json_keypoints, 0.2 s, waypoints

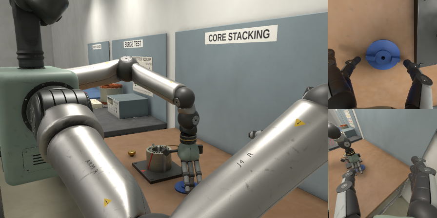R 527 -445 301, 61 72 -33, 75 -66 -4, 126, tips 0 -75 145, 23 74 147, 0 74 147, -23 74 147. L 529 -65 36, 0 1 -100, 41 91 1, 103, tips 0 61 145, 23 -102 129, 0 -60 147, -23 -103 129. Base. Camera -36 -800 499, 52 83 -21, 85 -53 -1
{"right": {"points": [453.7, -531.1, 340.0, 472.0, -396.7, 303.5, 582.0, -492.7, 297.6], "thumb": [0.0, -75.3, 145.1], "index": [23.0, 73.6, 146.7], "middle": [0.0, 73.6, 146.7], "ring": [-23.0, 73.6, 146.7]}, "left": {"points": [528.0, -66.3, 155.8, 553.8, -9.3, 36.3, 503.2, -121.5, 35.3], "thumb": [0.0, 61.0, 145.3], "index": [23.0, -102.1, 129.1], "middle": [0.0, -59.8, 147.1], "ring": [-23.0, -103.2, 128.5]}, "base": [0.0, 0.0, 0.000]}

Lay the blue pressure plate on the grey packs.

{"right": {"points": [453.5, -530.9, 340.2, 471.9, -396.5, 303.5, 581.9, -492.6, 297.9]}, "left": {"points": [528.0, -65.6, 143.8, 550.6, -16.0, 23.9, 506.6, -115.4, 23.8], "thumb": [0.0, 55.0, 145.3], "index": [23.0, -101.8, 129.9], "middle": [0.0, -49.8, 147.1], "ring": [-23.0, -104.0, 128.7]}}
